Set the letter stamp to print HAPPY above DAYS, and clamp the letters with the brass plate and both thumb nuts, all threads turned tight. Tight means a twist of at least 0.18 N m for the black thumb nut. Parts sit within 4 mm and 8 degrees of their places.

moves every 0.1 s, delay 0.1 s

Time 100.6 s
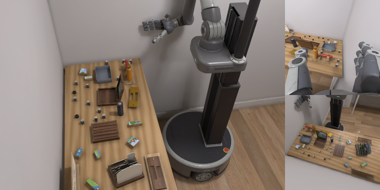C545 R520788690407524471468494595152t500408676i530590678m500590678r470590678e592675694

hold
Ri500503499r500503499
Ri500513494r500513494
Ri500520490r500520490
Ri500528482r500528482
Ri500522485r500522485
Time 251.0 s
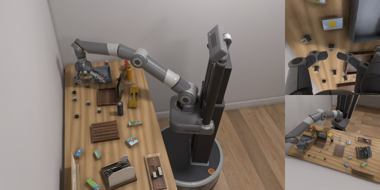C545 R410848626507599488600493503024t500475658i530624657m500522660r470624657e501783611

R500512500500499500500t500504499i500495504m500493498r500495504
R500508499t500500501i500502498m500504502r500502498
Ri500502498m500504502r500503497
Ri500504497r500505496
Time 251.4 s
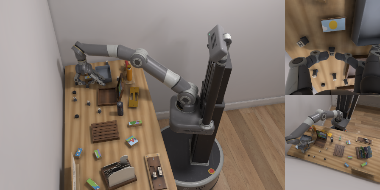C545 R411852626508599488600492504018t500477657i530620661m500518659r470619662e501783612

Ri500504496r500505496
Ri500504496r500504496
R500500500i500502498r500502498
Rr500502498
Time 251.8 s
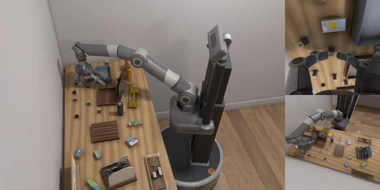C545 R411852627508599488600493504022t500476658i530624657m500522660r470623659e501783612

Rt500505500m500495500
hold
Rm500495500
Rt500504500m500495500
Rm500495500
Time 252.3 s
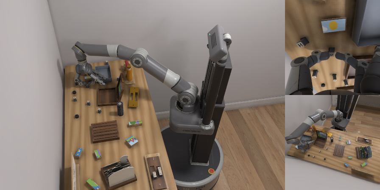C545 R411852627508599488600493504014t500480658i530625657m500517660r470622659e501783612

Rt500503500m500495500
Rt500504500m500495500
Rt500500499i500499501m500498499r500502498
Rt500501498i500494505m500496497r500499500
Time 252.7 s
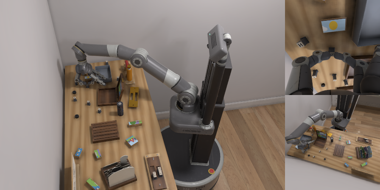C545 R411852627508599488600493504008t500483659i530625657m500514661r470622659e501783612

Ri500493506r500496503
R500500500t500503498i500493506m500495498r500496503
R500498500i500492506r500498502
R500495500i500492506m500496499
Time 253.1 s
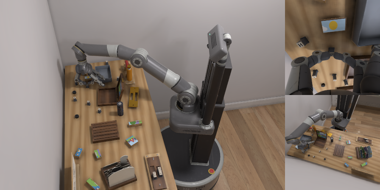C545 R411852627508599488600493504008t500482658i530619662m500513660r470614666e501783612

R500492500i500492505m500496498r500501499
R500487500i500493505
R500480499500499500500
R500472492501496504500i500495503r500497502
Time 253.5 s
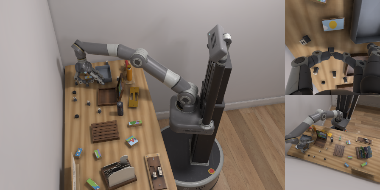C545 R410848626508599488600493505008t500482658i530609669m500513660r470614666e501783612

R500467482502492510500e525464494
R501468475504487515500i500498501r500496503
R501477471506482518500
R501485467506479518500
